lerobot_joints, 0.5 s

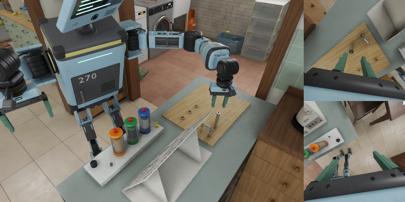R joints 132 65 -83 113 -69 111 -127, 391 -331 1184, 0 0 -100, 0 -100 0, 110. L joints 111 54 -92 74 91 -89 -19, 561 429 997, 0 0 -100, -63 -78 0, 41. Torso joints 465. Base. Camera 1023 -263 1650, -65 42 -63, 56 83 -2
{"right_j1.pos": 131.5, "right_j2.pos": 64.6, "right_j3.pos": -82.8, "right_j4.pos": 113.0, "right_j5.pos": -69.4, "right_j6.pos": 110.9, "right_j7.pos": -127.3, "right_grip.pos": 100, "left_j1.pos": 110.6, "left_j2.pos": 54.2, "left_j3.pos": -92.2, "left_j4.pos": 73.9, "left_j5.pos": 91.1, "left_j6.pos": -89.4, "left_j7.pos": -19.5, "left_grip.pos": 38, "t1.pos": 464.5, "forward.pos": 0.0, "left.pos": 0.0, "turn_left.pos": 0.0}

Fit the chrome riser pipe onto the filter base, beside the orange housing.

{"right_j1.pos": 131.5, "right_j2.pos": 64.6, "right_j3.pos": -82.8, "right_j4.pos": 113.0, "right_j5.pos": -69.4, "right_j6.pos": 110.9, "right_j7.pos": -127.3, "right_grip.pos": 100, "left_j1.pos": 108.8, "left_j2.pos": 54.0, "left_j3.pos": -92.3, "left_j4.pos": 71.4, "left_j5.pos": 90.4, "left_j6.pos": -87.8, "left_j7.pos": -22.0, "left_grip.pos": 38, "t1.pos": 464.6, "forward.pos": 0.1, "left.pos": -0.2, "turn_left.pos": 0.0}
